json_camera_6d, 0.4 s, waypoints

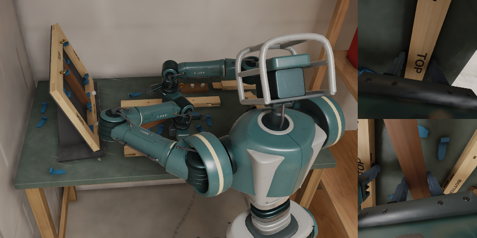R -41 -29 1627, -4 73 68, -60 -56 57, 41. L 6 111 1565, -4 74 67, 11 67 -73, 54. Base. Camera 1149, 4 -74 -67
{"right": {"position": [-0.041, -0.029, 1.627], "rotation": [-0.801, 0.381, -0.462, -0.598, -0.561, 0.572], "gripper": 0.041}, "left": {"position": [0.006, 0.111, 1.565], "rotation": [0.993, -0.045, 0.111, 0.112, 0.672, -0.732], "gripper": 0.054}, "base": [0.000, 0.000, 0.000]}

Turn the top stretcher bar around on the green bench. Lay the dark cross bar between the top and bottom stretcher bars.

{"right": {"position": [-0.041, -0.029, 1.626], "rotation": [-0.800, 0.380, -0.463, -0.598, -0.561, 0.572], "gripper": 0.032}, "left": {"position": [0.007, 0.092, 1.548], "rotation": [0.993, -0.045, 0.111, 0.112, 0.672, -0.732], "gripper": 0.054}, "base": [0.000, 0.000, 0.000]}
